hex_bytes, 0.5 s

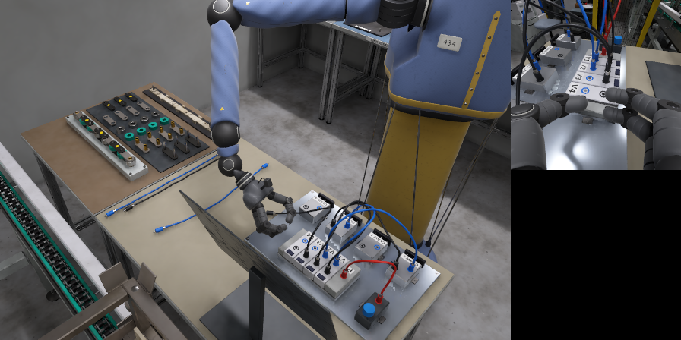R 114 980 883, 69 52 -51, -60 0 -80, 22, tips 0 -23 158, 15 22 160, -15 21 160. Base. Camera 1087, 1 65 76, 100 -2 0

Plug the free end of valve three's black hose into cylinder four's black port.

6DB6755AF87F38A7A4D9C800800800800800800800800800800800800
